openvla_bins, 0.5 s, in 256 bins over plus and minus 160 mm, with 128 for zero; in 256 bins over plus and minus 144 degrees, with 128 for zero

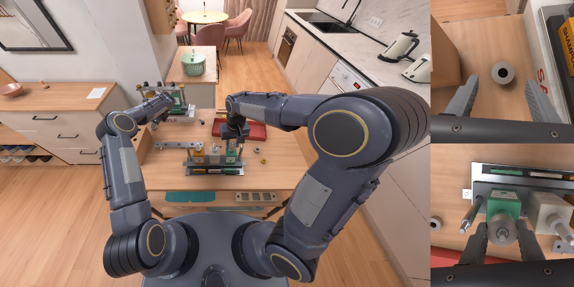R 75 7 638, 0 61 80, -98 14 -11, 34. L -365 -126 874, -56 39 73, 23 -78 59, 58. Base. Head 0 53. Camera 683, 0 -60 -80

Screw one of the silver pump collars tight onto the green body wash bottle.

128 132 134 128 128 128 57 128 128 128 128 128 128 134 128 128 128 128 128
